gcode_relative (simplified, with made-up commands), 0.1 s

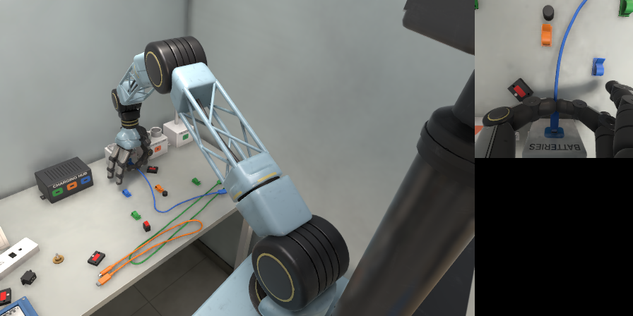R 820 -225 46, -15 3 -99, 9 100 1, 0, tips 0 -9 158, 30 95 176, 0 12 161, -30 95 176. Base. Camera -38 425 879, 43 -69 -58, -79 -60 12

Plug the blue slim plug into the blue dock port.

G91 G1 X0.9 Y0.1 Z-0.3
